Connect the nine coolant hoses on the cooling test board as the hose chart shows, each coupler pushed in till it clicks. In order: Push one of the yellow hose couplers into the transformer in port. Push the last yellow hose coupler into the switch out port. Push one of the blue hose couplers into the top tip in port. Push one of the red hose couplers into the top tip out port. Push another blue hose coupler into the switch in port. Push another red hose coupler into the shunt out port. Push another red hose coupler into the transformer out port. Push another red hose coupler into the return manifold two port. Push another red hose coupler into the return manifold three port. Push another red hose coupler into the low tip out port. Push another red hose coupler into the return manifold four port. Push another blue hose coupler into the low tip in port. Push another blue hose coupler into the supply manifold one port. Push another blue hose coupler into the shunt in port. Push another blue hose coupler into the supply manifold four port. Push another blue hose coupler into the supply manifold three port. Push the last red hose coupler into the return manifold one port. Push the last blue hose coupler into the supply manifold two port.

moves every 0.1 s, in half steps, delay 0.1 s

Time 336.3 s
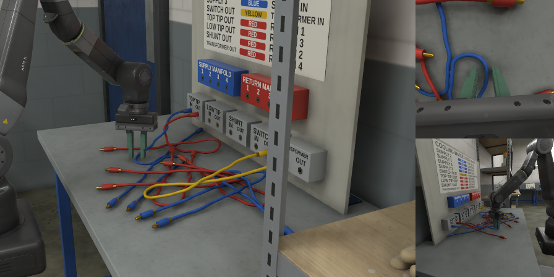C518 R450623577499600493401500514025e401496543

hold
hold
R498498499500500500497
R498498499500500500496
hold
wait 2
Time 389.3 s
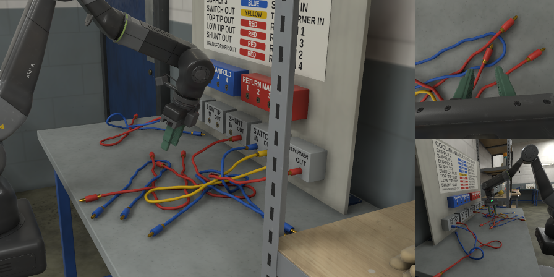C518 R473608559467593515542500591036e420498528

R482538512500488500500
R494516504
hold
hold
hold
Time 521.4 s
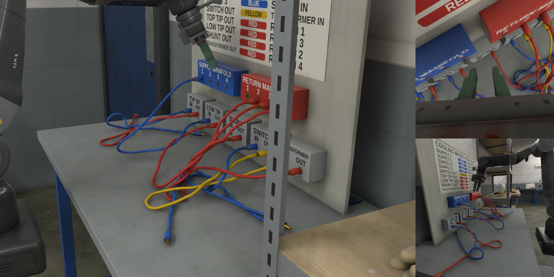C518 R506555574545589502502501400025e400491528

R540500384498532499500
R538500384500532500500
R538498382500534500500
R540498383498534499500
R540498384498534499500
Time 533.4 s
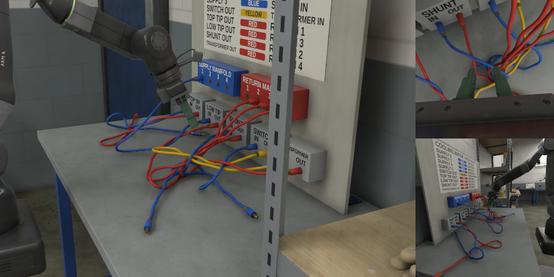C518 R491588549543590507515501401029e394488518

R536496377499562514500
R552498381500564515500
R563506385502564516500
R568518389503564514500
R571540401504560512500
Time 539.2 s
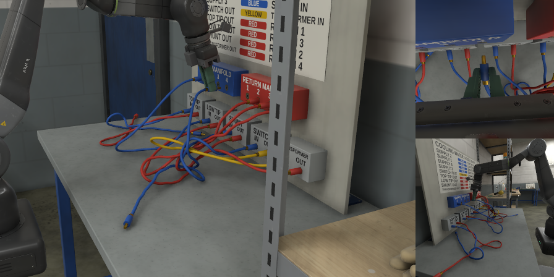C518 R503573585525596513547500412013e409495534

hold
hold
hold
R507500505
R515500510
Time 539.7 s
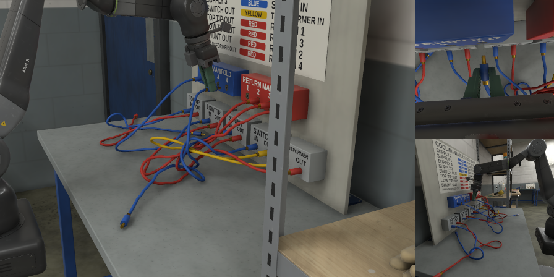C518 R503573585525596514547500412013e409496534

R516500509
R512498507
R510496506
R509498506
hold
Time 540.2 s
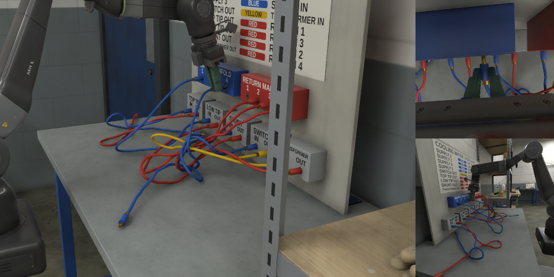C518 R508574588525596513547500412013e413498537

hold
R500498500
hold
hold
R510498506
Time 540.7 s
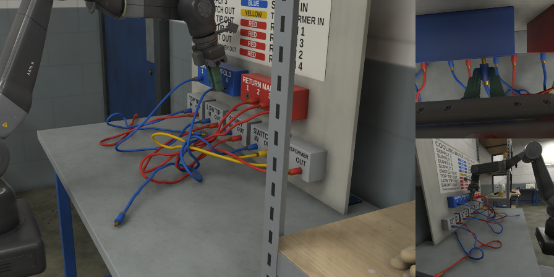C518 R508574588525596514547500412013e413498537

R521498513501502498500
R528498516501502496500
R528498516504502495500
R512498507503500497500
R498498499503500497500
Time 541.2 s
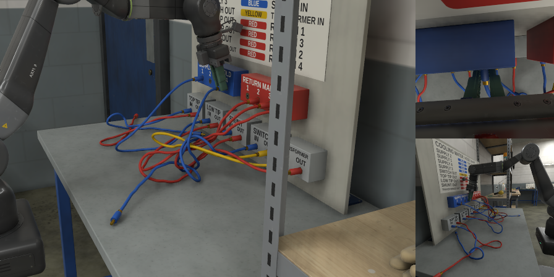C518 R511573589524596513546500411014e417501539

R496498499
R496498499
hold
hold
R498498499500502500512
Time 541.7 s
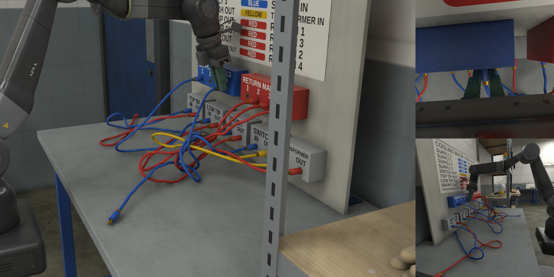C518 R511574589525596514547500412013e416500538

hold
R496498499500500500500
hold
hold
hold
R493488495500502500500
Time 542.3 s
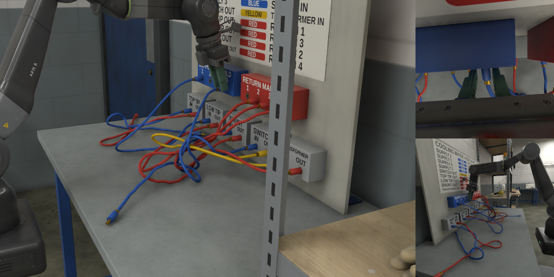C518 R511573589525596514547500412025e415500538

R485468488500504500500
R474444473500512500500
R463424453500524500500
R455416435501538498500
R454418421501552498500
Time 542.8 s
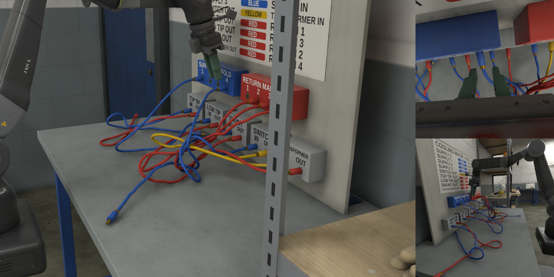C518 R505562584527596511537500407025e409495533

R454432411500562500500
R455450402498568499500
R454468398498572499500
R455482396498574499500
R459492398498576499500
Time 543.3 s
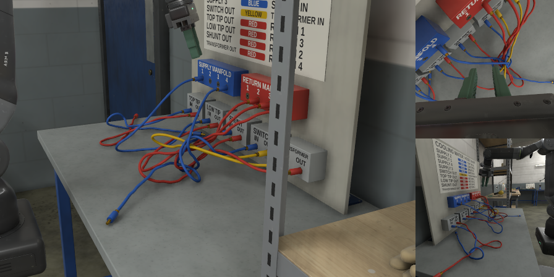C518 R493546559530595494479500402025e393488520

R461498398498576499500
R461502398498576499500
R459502398498576499500
R456512399498574499500
R454532400497572501500
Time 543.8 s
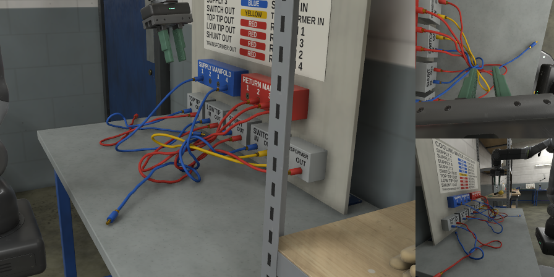C518 R481545531519595475420501441025e385485512

R453556408497564501500
R456580422497550501500
R458596438497536501500
R460606450497528501500
R459608456498524499500
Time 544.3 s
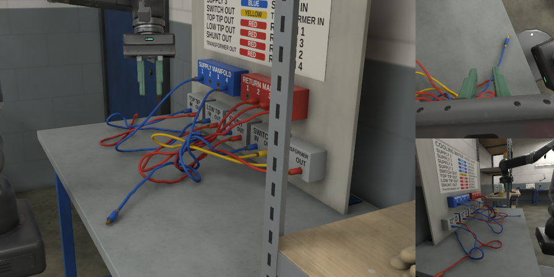C518 R469563508503594467400500490025e380485508

R461608457500522500500
R461608457500522500500
R461608457500522500500
R462606459500522500500
R466602461498518499500
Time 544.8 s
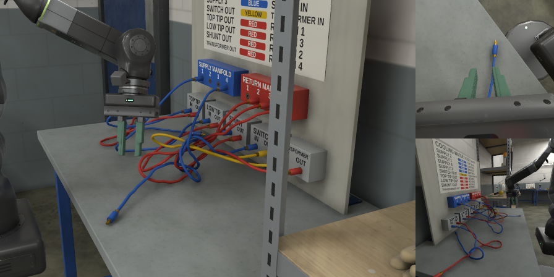C518 R458593495495594467401500513025e386485508

R474588468498514499500
R483564478500508500500
R492538488
R495516496
hold
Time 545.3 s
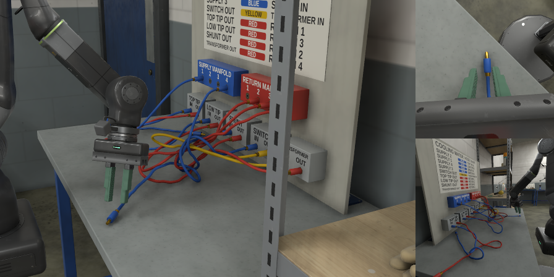C518 R452615488491594467403499524025e400488510

R499498502
hold
R496506499501502498500
R492518493500504500500
R491526490500504500500
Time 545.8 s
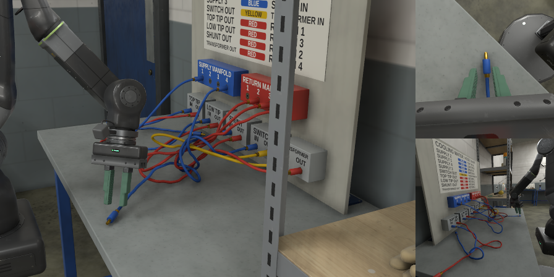C518 R451616488492594467403500525025e400488510

R494530493
R495524496500502500500
R497516497
R499508497
hold
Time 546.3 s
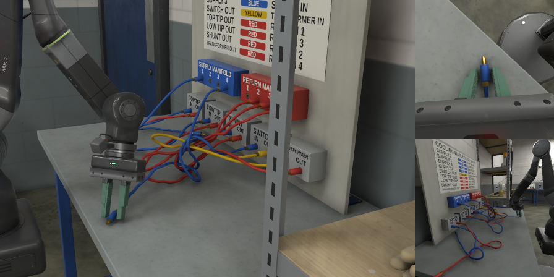C518 R450623486491594467404500527025e406490511

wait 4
R500500500
hold
hold
hold
R497500501500500500475
hold
R500500500
hold
hold
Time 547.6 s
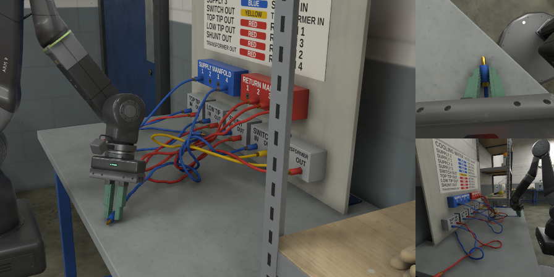C518 R450623486491594467404500527014e407490511

hold
R500486504500498500500
R501464513500494500500
R501446535498480499500
R505438564498458499500
R506438587498440499500
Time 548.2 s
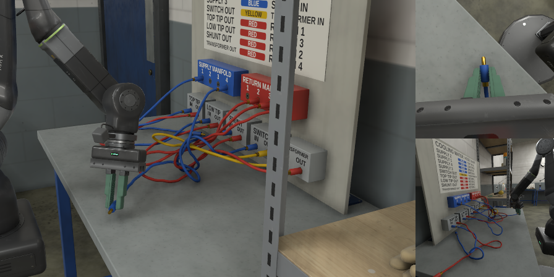C518 R451616489493594466402500519013e399488511

R504444594497430501500
R500448597497424501500
R498448596498424499500
R502448598499424497500
R509450601499424497500
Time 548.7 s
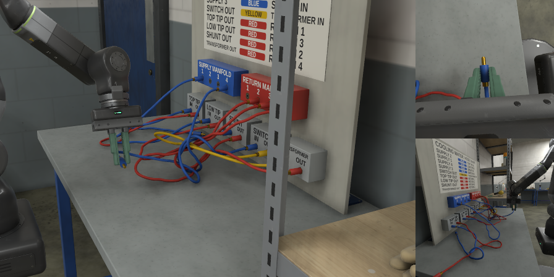C518 R452600515517593466411500455013e379485509

R521454603498428499500
R535456602498436499500
R546460600501442498500
R554464597501446498500
R557466596501448496500
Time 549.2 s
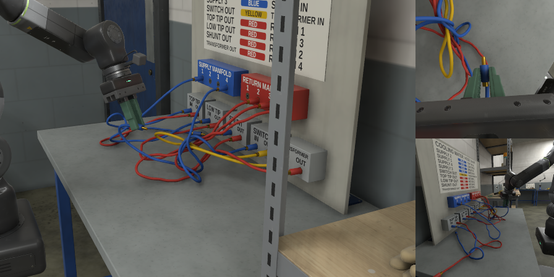C518 R459587543536592482457499410013e376484508

R557468596501448496500
R557466594501448496500
R557464594501450498500
R557464596501450498500
R554464597501448496500
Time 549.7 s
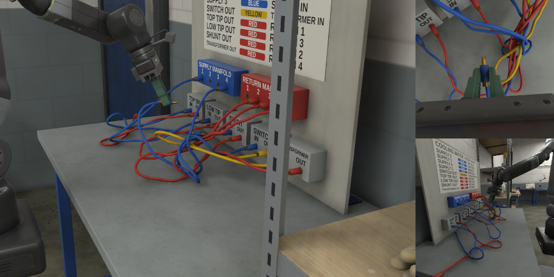C518 R475578569542591502505500400013e384486518

R556470591501450496500
R563480585503458499500
R563494570503472499500
R553506545501486498500
R534508522
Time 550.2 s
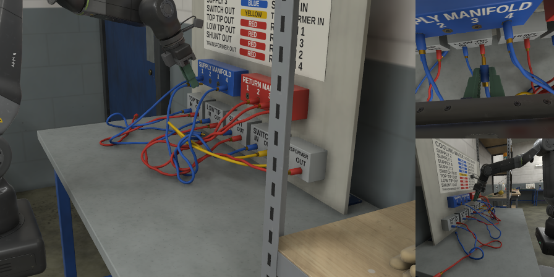C518 R492572594539590519545500410013e398491531

R512504507
hold
hold
hold
hold
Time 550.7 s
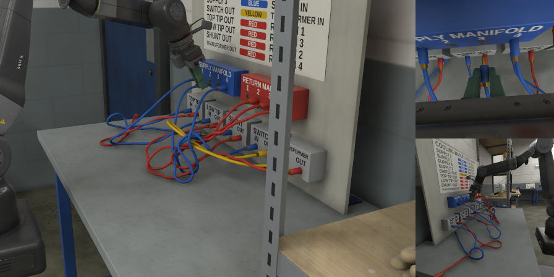C518 R497574597540590520546500411013e402493534

R509498504496504511500
R516498509492508520500
R518500509494506515500
R515498506
R509496504
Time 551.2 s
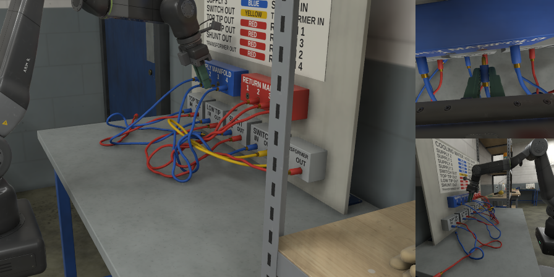C518 R500574598532594515543500410013e407496539

R509496506
hold
hold
hold
hold
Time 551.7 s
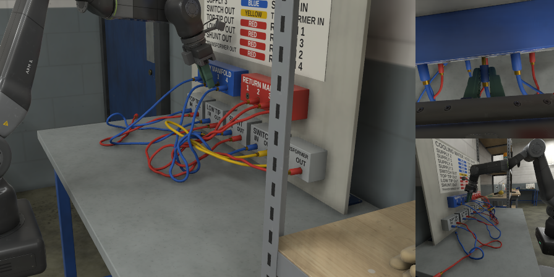C518 R502574599532594515543500410013e409498540

R509498504
R522498511
R532498517501500496500
R539500520504500491500
R527502513505500493500
R496502499503500499500
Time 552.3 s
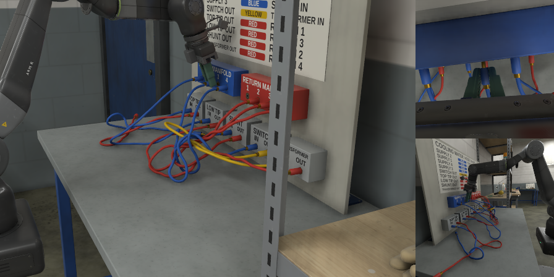C518 R505573601531594514543499410014e412500543

R493500495500500500500
R493500495
hold
hold
hold
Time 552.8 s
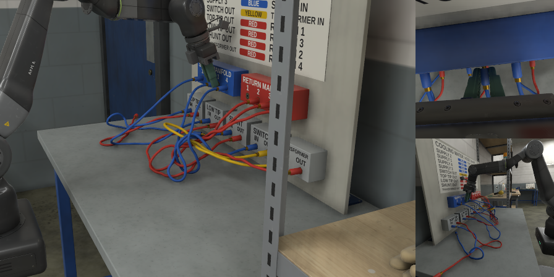C518 R505573601532594515543500410014e411499542

hold
R497502497499500502510
R497502497499500502509
hold
hold
R498498499500500500500
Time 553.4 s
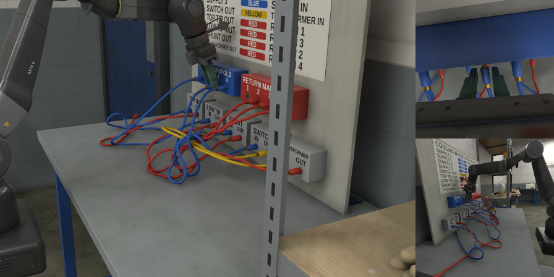C518 R504574601531594515543500410023e411499542

R500498500503498493500
R499498497507496488500
R497498497507496488500
R499498497507496488500
hold
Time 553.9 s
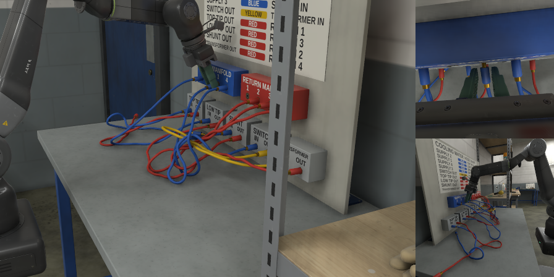C518 R504574601538590520546500411023e408497540

hold
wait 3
R497496497
hold
hold
hold
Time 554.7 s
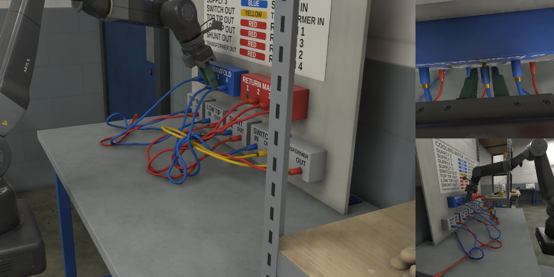C518 R504574600540589521546500411023e407496538

R492500493
R487498490
R490498492
R495500496
hold
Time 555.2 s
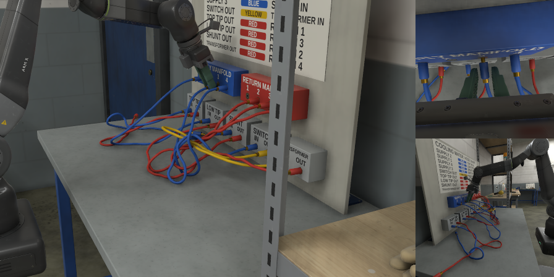C518 R503574599540589521546500411023e406495537

hold
R499498497501500498478
hold
R498498499500500500500
hold
hold
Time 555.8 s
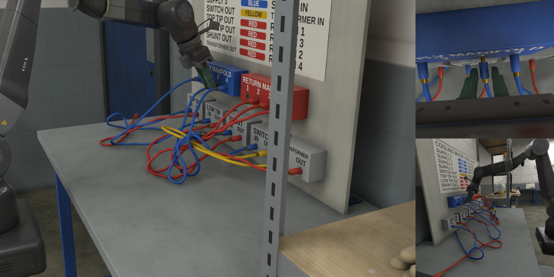C518 R503574599540589521546500411019e406495537

R499498497
R506498500
R520498508501500498500
R531498514
R539498520505502493500
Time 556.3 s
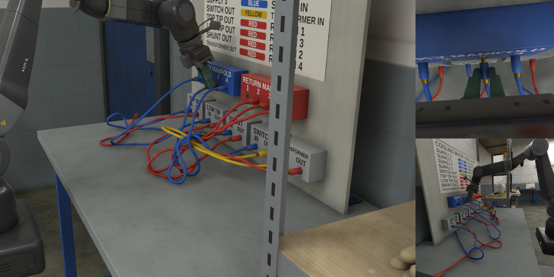C518 R503574600539590520547500412014e407496538

R533498515506502491500
R512498503502500494500
R504498500501500496500
hold
R504498500
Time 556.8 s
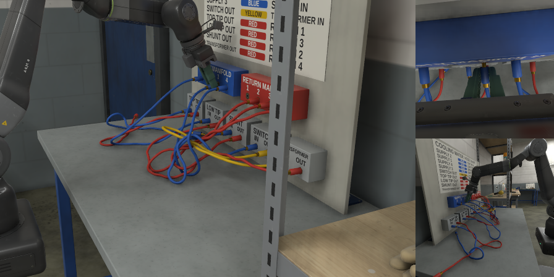C518 R504574600539590521547500412013e408497539

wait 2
R496498494
R487498489
R476498484
R470498479
R470498479
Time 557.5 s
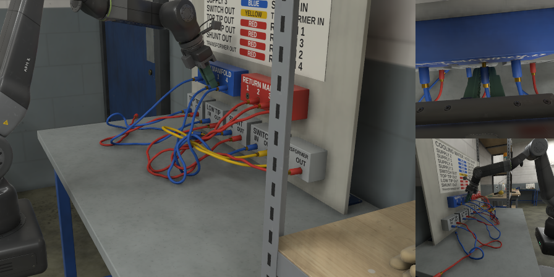C518 R504574600542588522547500412014e406495537

hold
hold
R502502501
hold
R498498499499500502500
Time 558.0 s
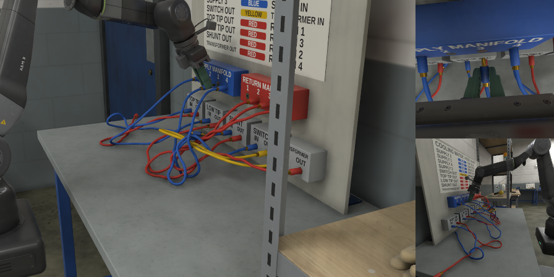C518 R500574598540589521546500411013e404494536

R505498504491502516500
R510498508487504527500
R512498509490504520500
R510498506497502507500
R504496501
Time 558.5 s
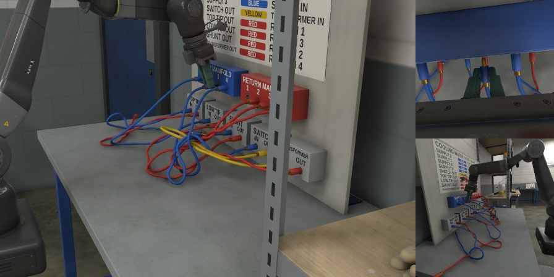C518 R503574600528595514545500410013e411499541

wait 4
R506496502
hold
R504498501
hold
R503496503
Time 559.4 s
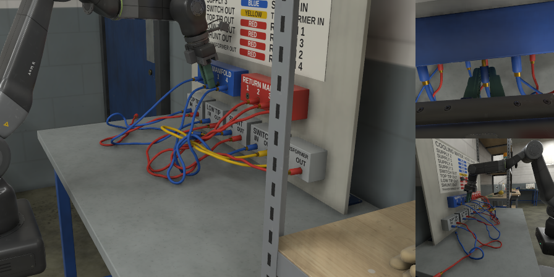C518 R503574600527595513545500410013e412499542

hold
R504496501
R504494501
R504494500
R504496500
hold
R505498498
R503500499
R504500501
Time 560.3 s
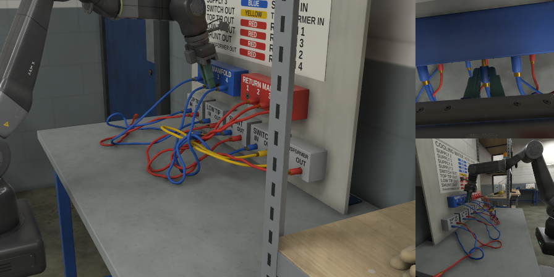C518 R503574599527595514545500411013e411499542

hold
R501502503
R500502504
R500500506
hold
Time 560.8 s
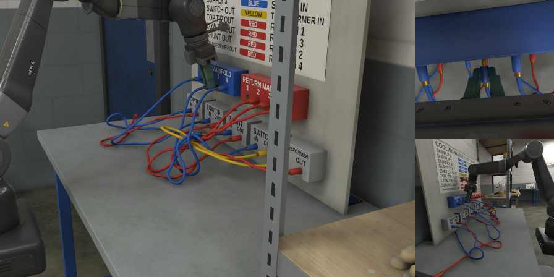C518 R503574600527595513544500410013e411499542

R500496504
R500494504
hold
R503492503
R504492500
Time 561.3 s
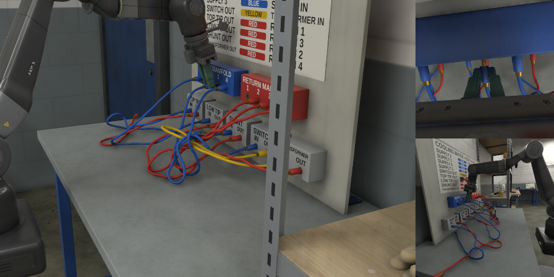C518 R502574600527595513544500410013e411499542

R505492498
hold
R506494496
R507496494
R503500497
